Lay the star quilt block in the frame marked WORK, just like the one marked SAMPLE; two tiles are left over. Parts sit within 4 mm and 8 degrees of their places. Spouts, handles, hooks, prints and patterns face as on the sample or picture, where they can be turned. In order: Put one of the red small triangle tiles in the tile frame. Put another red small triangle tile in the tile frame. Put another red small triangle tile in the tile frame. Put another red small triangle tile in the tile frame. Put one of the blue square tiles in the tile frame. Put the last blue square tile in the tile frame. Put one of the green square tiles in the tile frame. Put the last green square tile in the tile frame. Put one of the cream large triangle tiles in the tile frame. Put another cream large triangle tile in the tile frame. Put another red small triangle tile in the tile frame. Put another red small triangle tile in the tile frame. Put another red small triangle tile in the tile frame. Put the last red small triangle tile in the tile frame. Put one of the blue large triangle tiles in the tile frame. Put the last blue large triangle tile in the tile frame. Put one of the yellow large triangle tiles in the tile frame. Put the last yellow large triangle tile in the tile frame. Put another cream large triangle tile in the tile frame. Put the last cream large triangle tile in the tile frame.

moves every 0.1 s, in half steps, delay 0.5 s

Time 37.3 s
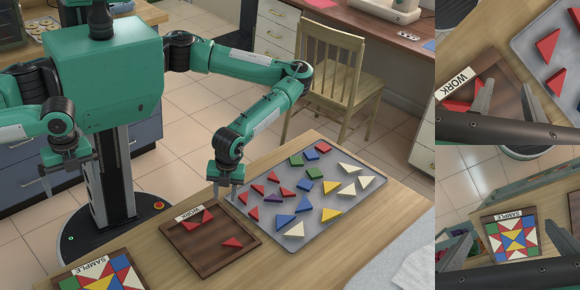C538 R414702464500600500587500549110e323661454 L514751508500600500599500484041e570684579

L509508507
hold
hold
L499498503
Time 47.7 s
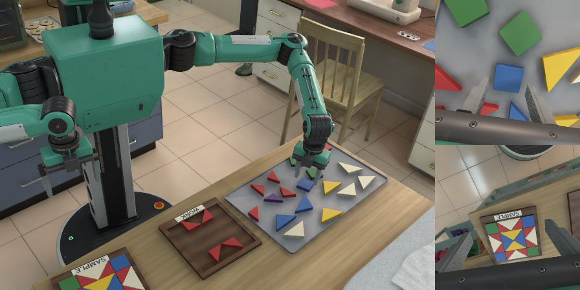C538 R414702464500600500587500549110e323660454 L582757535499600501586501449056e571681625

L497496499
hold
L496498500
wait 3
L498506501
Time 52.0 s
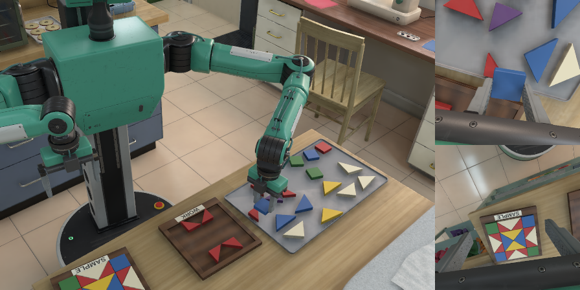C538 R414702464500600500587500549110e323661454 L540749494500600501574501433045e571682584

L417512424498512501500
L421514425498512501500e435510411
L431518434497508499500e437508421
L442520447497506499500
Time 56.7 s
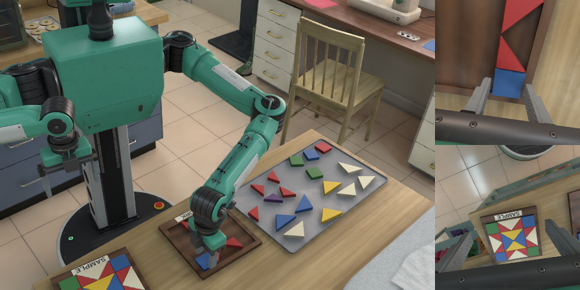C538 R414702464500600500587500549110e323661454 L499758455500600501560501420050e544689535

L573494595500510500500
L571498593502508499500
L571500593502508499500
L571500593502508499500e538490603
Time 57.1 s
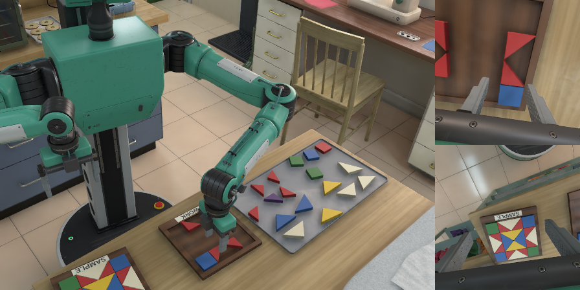C538 R414702464500600500587500549110e323661454 L507751465500600500557500418056e553684545

L571500593500508500500
L570498591500508500500
L572498593500508500500
L571500593502508499500
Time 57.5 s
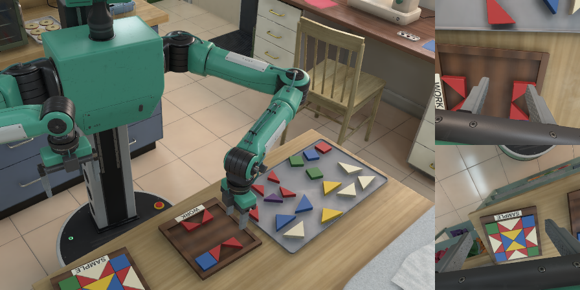C538 R414702464500600500587500549110e323661455 L522749484500600500552500415056e565683566

L571500593502508499500e505492607
L570500591502508499500e499488603
L571498593500508500500e492492601
L571500593500508500500e488492600
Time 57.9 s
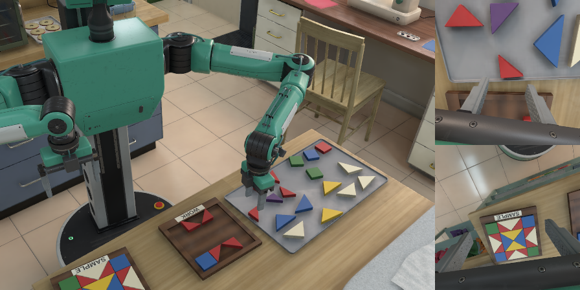C538 R414702464500600500587500549110e323662455 L537749503500600500547500412056e572681589

L571498593500508500500
L570498591500508500500
L570500591502508499500
L570502591502508499500
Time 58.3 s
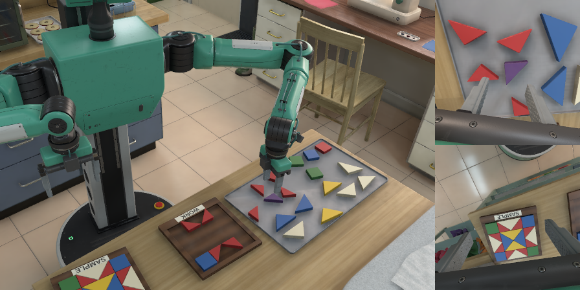C538 R414702464500600500587500549110e323661454 L552749522500600500542500409056e573680612

L570506591502508499500
L570512591500508500500
L567516590500508500500
L559518579500506500500
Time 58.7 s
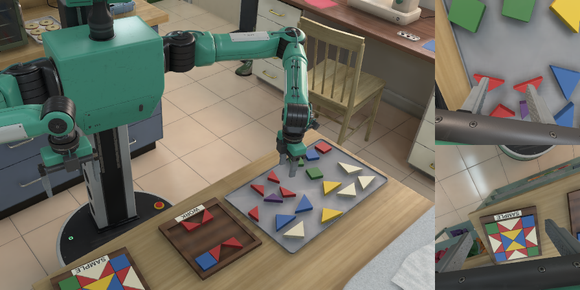C538 R414702464500600500587500549110e323661454 L567750541500600500536500407056e570678633

L548520566502506499500
L533520543
L519516527499502498500
L507508512
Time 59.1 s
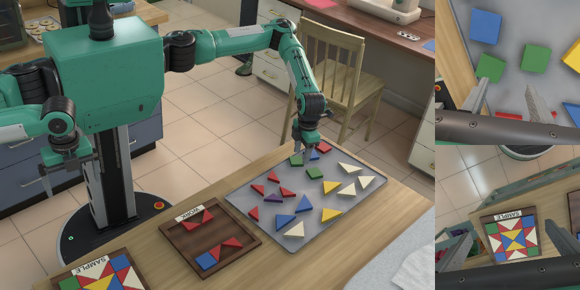C538 R414702464500600500587500549110e323661454 L582751560499600501531501405056e564678649

hold
hold
hold
hold
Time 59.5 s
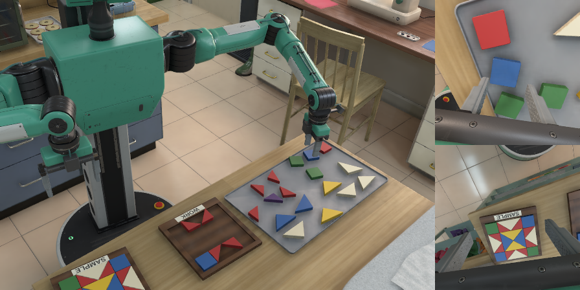C538 R414702464500600500587500549110e323661454 L593756574499600501527501404056e559677657

hold
L495496498
hold
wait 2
L498508501
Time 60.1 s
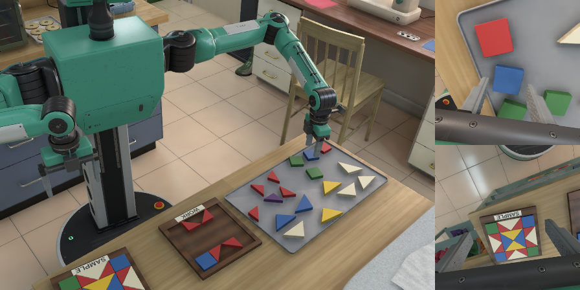C538 R414702464500600500587500549110e323661454 L594757575500600501527501404056e559676658

L498518501
L498522501
L498522501
L498514501
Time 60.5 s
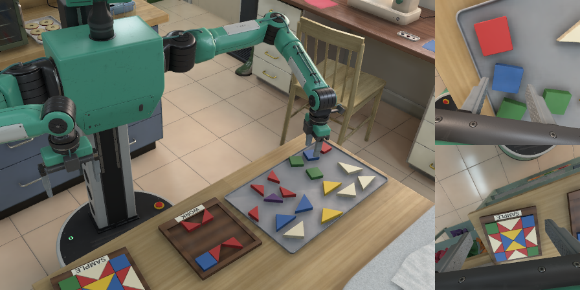C538 R414702464500600500587500549110e323661454 L594757575500600501527501404056e559677658

L498506501
hold
hold
L498496501500500500484
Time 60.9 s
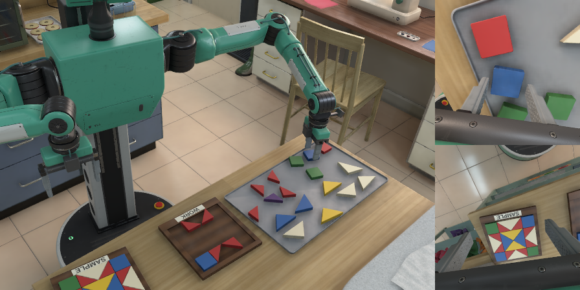C538 R414702464500600500587500549110e323661454 L594761575500600501527501404056e560677657

hold
hold
hold
L496498501500500500493
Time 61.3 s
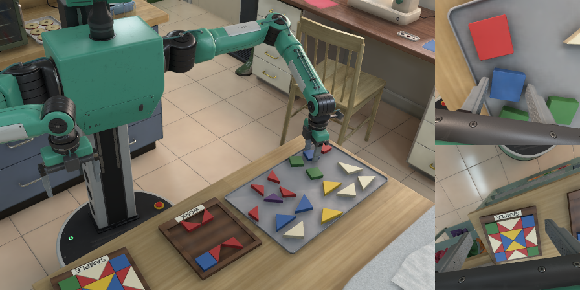C538 R414702464500600500587500549110e323661454 L594763575500600501527501404056e560677656

L496498501500500500504
L498498501
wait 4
L498488501
L496476500
L490462495
L481454488500498500500
L465456475500496500500
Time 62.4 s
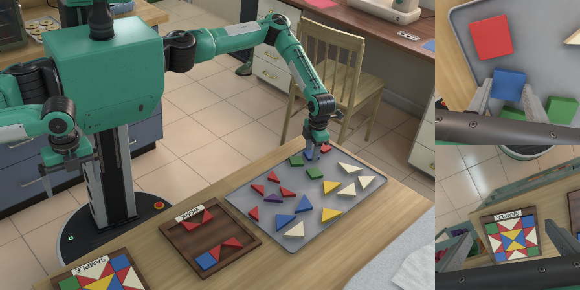C538 R414702464500600500587500549110e323661454 L594762575499600501527501404045e560677656

L447462460500494500500
L431468445500492500500
L418474434500490500500
L412486430500490500500
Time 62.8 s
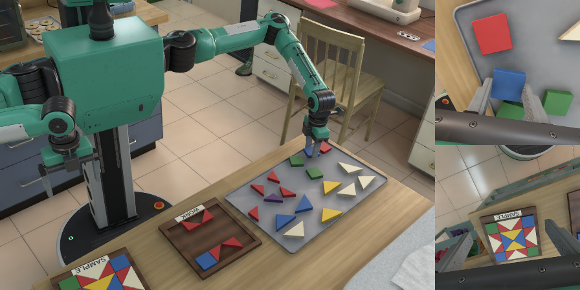C538 R414702464500600500587500549110e323661454 L593757574500600501527501404045e559677657

L412494430500490500500
L412498430500490500500e532506431
L412498430500488500500e532502424
L412496428500488500500e531500416
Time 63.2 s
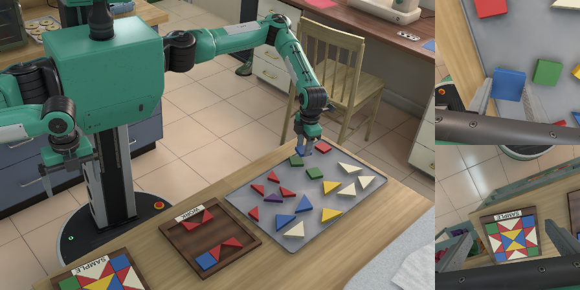C538 R414702464500600500587500549110e323661454 L581750565500600501532501405045e561677655

L410498429500490500500
L410498429498490501500
L411498431498490501500
L413498432499488503500
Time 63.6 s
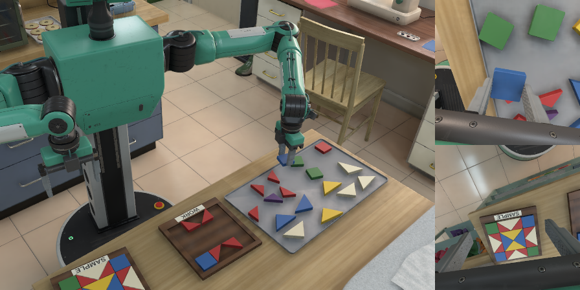C538 R414702464500600500587500549110e323661454 L563749550500600501539501408045e566678643

L412498430501488502500
L412502430500490500500e501508382
L412504428500490500500e494508379
L412510430498490501500e486512381
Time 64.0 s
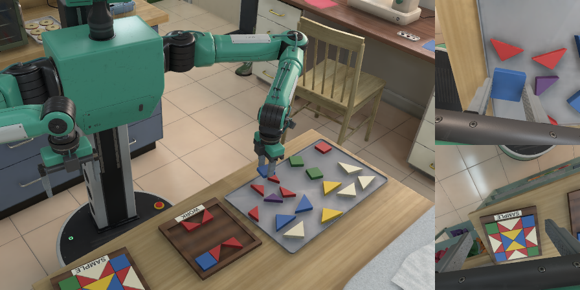C538 R414702464500600500587500549110e323661454 L545749535500600501546500411045e572679625

L416516433498490501500e479516384
L425518442498490501500
L440518452498492501500
L459518468
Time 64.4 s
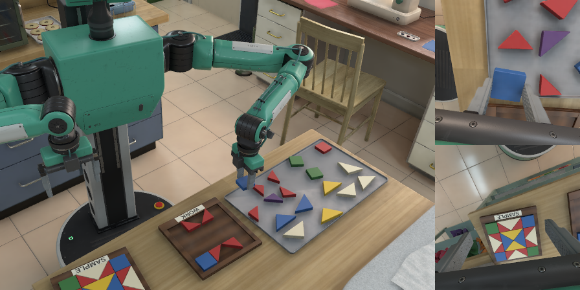C538 R414702464500600500587500549110e323661454 L527749520500600501553501415045e573682603

L475516484500498500500
L489508493500498500500
hold
L500498500
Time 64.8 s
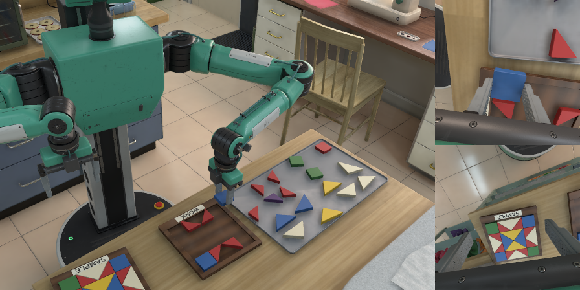C538 R414702464500600500587500549110e323661454 L510753507500600501559501419045e570684580

hold
hold
hold
hold
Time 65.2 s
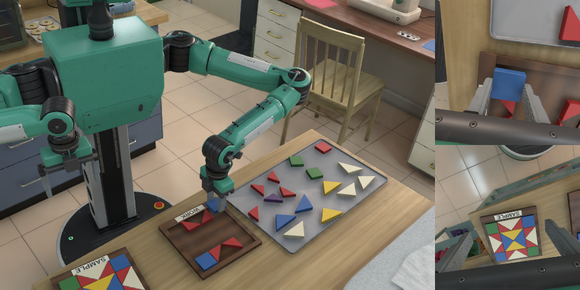C538 R414702464500600500587500549110e323661454 L506756503500600501560501420045e567687572

L501500504
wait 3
L499504503
L499510503
L499514503
L500512500
